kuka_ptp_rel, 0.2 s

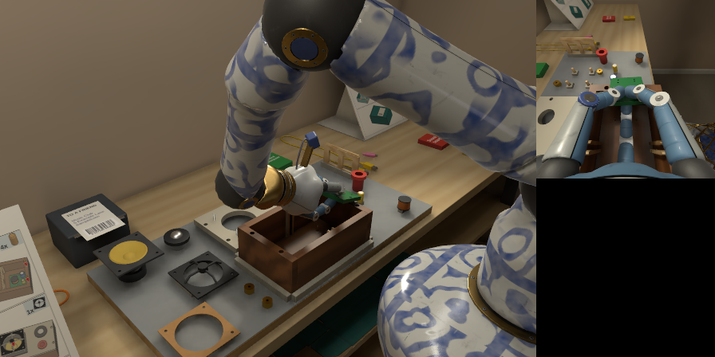R joints -50 54 -32 113 -40 55 -94, 441 -65 127, 1 -90 -43, -87 21 -45, 5, tips 0 -9 147, 7 2 146, -13 9 147. Torso joints 592. Base. Camera -30 545 584, 64 -60 -49, -68 -73 0

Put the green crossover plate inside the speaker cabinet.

PTP_REL {A1 2.43, A2 -7.78, A3 2.55, A4 1.39, A5 2.61, A6 -2.55, A7 -4.47}
GRIP(0.5)
SET_index({index_x 1.1, index_y 1.4, index_z 0.6})
SET_middle({middle_x -1.7, middle_y 1.1, middle_z 0.4})
